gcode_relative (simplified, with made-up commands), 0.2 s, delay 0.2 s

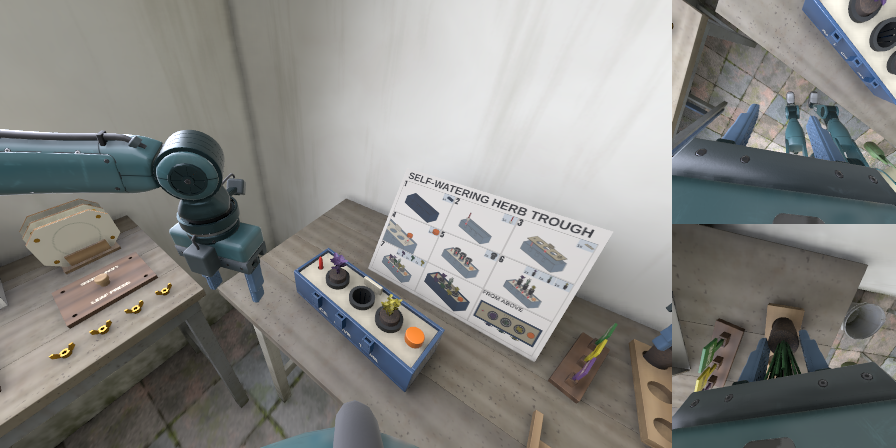R 413 -642 75, 1 1 -100, -20 -98 -1, 42. L 372 181 243, 1 2 -100, -24 -97 -2, 67. Base. Head 4 38. Camera 115 6 577, 79 5 -62, 6 -100 0

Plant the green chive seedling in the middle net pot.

T1 G91 G1 X-0.1 Y-0.5 Z-0.4 A0.0 B0.0 C0.0 S36.6
T2 G91 G1 X0.0 Y0.0 Z0.0 A0.0 B0.0 C0.0 S67.6
